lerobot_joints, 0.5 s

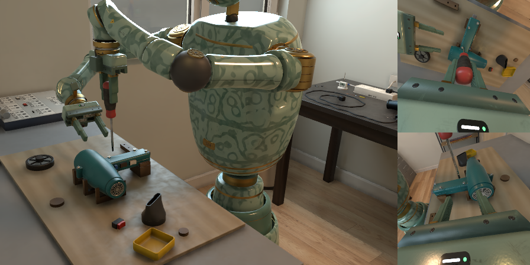R joints 78 62 -88 100 -49 56 -103, 473 -158 119, 0 91 -42, 100 1 1, 56. L joints 103 -2 -72 79 143 -139 -39, 466 -61 261, 0 1 -100, -11 99 1, 29. Torso joints 276. Base. Camera 926 902 586, -58 -72 -37, -79 61 4
{"right_j1.pos": 78.0, "right_j2.pos": 61.8, "right_j3.pos": -88.1, "right_j4.pos": 100.3, "right_j5.pos": -48.8, "right_j6.pos": 55.5, "right_j7.pos": -103.5, "right_grip.pos": 50, "left_j1.pos": 102.9, "left_j2.pos": -1.9, "left_j3.pos": -71.8, "left_j4.pos": 78.6, "left_j5.pos": 142.6, "left_j6.pos": -139.4, "left_j7.pos": -39.3, "left_grip.pos": 26, "t1.pos": 276.3, "forward.pos": 0.0, "left.pos": 0.0, "turn_left.pos": 0.0}

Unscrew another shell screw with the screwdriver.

{"right_j1.pos": 77.9, "right_j2.pos": 61.8, "right_j3.pos": -88.1, "right_j4.pos": 100.3, "right_j5.pos": -48.7, "right_j6.pos": 55.5, "right_j7.pos": -103.6, "right_grip.pos": 50, "left_j1.pos": 101.9, "left_j2.pos": -2.5, "left_j3.pos": -70.8, "left_j4.pos": 76.6, "left_j5.pos": 141.5, "left_j6.pos": -140.7, "left_j7.pos": -104.2, "left_grip.pos": 1, "t1.pos": 276.9, "forward.pos": 0.0, "left.pos": 0.0, "turn_left.pos": 0.0}
